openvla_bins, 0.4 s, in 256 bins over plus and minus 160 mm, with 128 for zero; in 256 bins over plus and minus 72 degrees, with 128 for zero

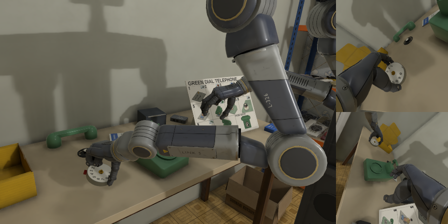R 175 8 873, -38 82 43, -91 -25 -33, 63, tips 14 7 125, 24 85 125, 6 86 126, -9 40 66, -21 39 59. L -196 174 670, -36 84 41, 71 53 -47, 71, tips 15 -3 125, 24 -89 126, 6 -90 125, -10 -43 56, -22 -41 51. Base. Camera 489, 5 -94 -34

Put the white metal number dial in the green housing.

128 128 128 128 128 128 168 128 128 128 128 128 128 128 128 128 128 128 128 128 128 128 179 108 166 123 153 140 150 128 128 128 128 128 128 128 128 128 128 128 128 128 128 128 128 128 128
